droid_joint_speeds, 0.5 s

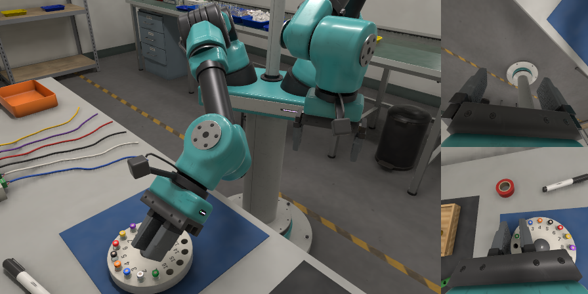R joints -20 80 48 -85 45 -85, 936 36 95, 73 -29 -62, -36 -93 0, 19. L joints -6 37 96 -26 52 23, 654 257 162, 0 0 -100, 0 -100 0, 94. Camera 1232 265 500, -79 -30 -53, -36 93 0

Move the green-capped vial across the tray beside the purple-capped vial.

[0.04, 0.10, -0.03, -0.09, -0.04, 0.09, 0.79, 0.00, 0.00, 0.00, 0.00, 0.00, 0.00, 0.00]
